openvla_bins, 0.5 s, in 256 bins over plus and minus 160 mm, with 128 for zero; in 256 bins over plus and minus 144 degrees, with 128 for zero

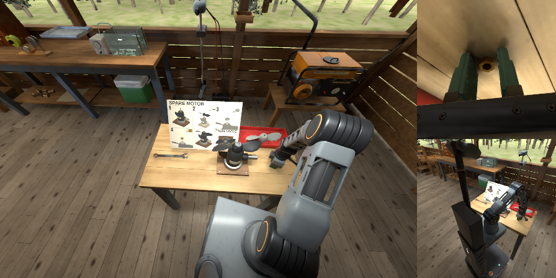R 383 146 814, 0 60 80, -46 71 -53, 28. Base. Head 17 53. Camera 752, 0 -60 -80

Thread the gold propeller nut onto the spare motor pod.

128 128 128 128 128 128 35 128 128 128 128 128
